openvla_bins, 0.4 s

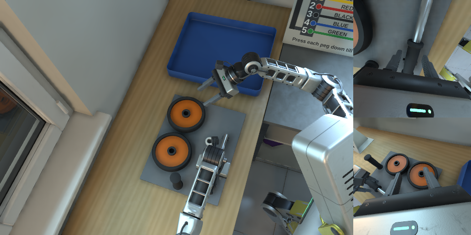R 102 -80 1196, -73 50 48, -30 -85 43, 57. L 137 212 1220, 10 42 90, 93 27 -23, 53. Base. Camera 1246, -9 -42 -90

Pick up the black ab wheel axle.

128 128 128 128 128 128 132 130 133 138 128 128 128 123 128 128 128
